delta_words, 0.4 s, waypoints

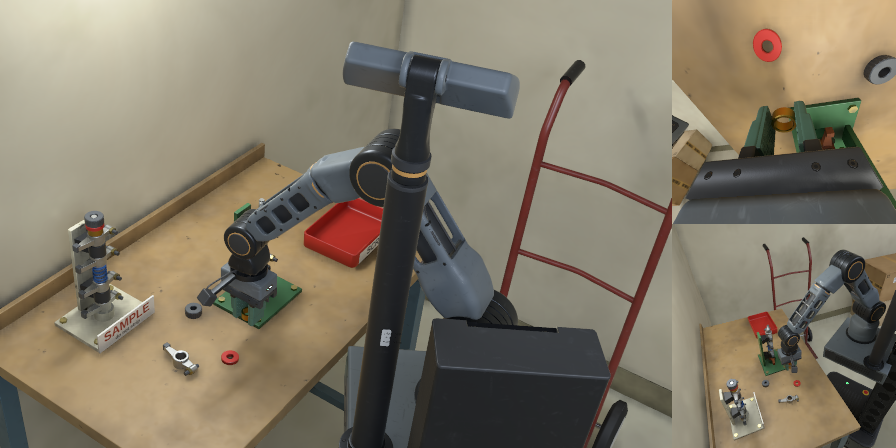R -78 1130 1241, 1 100 0, -83 1 56, 27. Base. Camera 1202, 5 59 81, 100 -8 0

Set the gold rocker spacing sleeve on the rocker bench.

R left 2 down 58 near 6 tipaway 0 close 27 B500500500
